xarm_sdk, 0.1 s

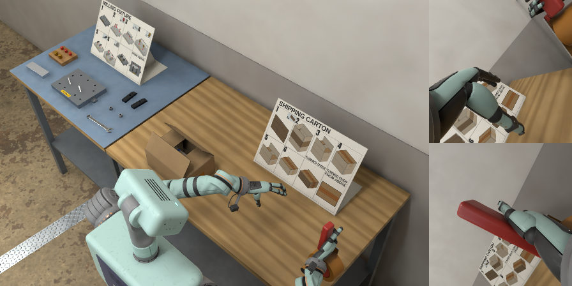R 501 -212 296, 48 80 37, 87 -47 -12, 0, tips 55 80 66, 18 40 70, 4 39 64. L 520 2 217, 36 -28 -89, -71 53 -46, 81, tips 13 11 103, 17 -89 104, 3 -90 105. Base. Camera -323 -650 1643, 46 51 -73, 70 -71 -5
right.set_servo_cartesian([501.0, -211.5, 295.7, -18.0, -67.0, -101.6])
right.set_gripper_position(0)
right.move_thumb(54.6, 80.0, 66.0)
right.move_index(18.2, 39.9, 70.1)
right.move_middle(4.0, 38.9, 63.6)
left.set_servo_cartesian([519.8, 2.3, 217.3, -152.7, -0.4, -126.8])
left.set_gripper_position(850)
left.move_thumb(12.6, 10.8, 102.9)
left.move_index(17.5, -89.2, 104.1)
left.move_middle(3.4, -89.9, 105.4)
base.move(0.0, 0.0, 0.0)

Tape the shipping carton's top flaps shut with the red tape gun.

right.set_servo_cartesian([510.8, -259.6, 312.4, -16.2, -67.7, -102.2])
right.move_thumb(53.8, 79.6, 66.8)
right.move_index(18.3, 38.3, 65.3)
right.move_middle(4.0, 39.0, 57.6)
left.set_servo_cartesian([505.6, -22.0, 227.7, -161.0, -1.4, -122.4])
left.move_thumb(12.6, 10.9, 102.9)
left.move_index(17.4, -89.5, 104.5)
left.move_middle(3.4, -90.0, 105.4)
base.move(0.0, -0.1, 0.0)
